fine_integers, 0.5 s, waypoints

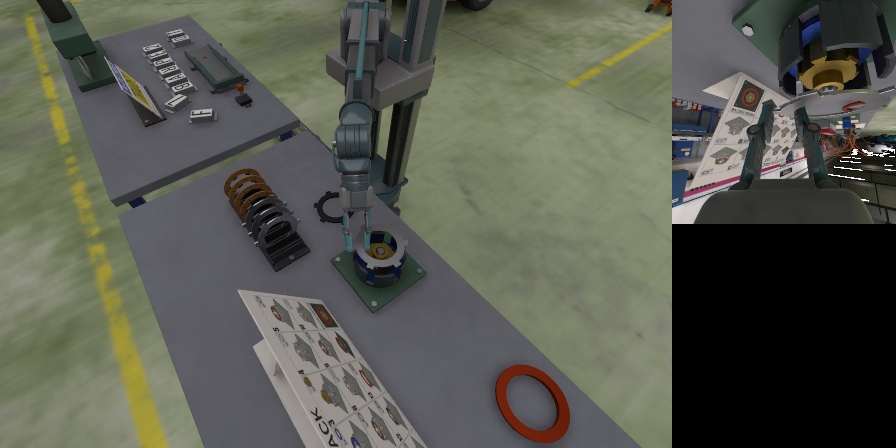R 607 683 124, 36 56 -75, -86 51 -3, 27. Base. Camera 862 976 735, -33 -49 -81, -82 58 -2
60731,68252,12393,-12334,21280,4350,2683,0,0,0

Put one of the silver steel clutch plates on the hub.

60358,68593,10485,-12206,21120,4960,25,-1,-7,0
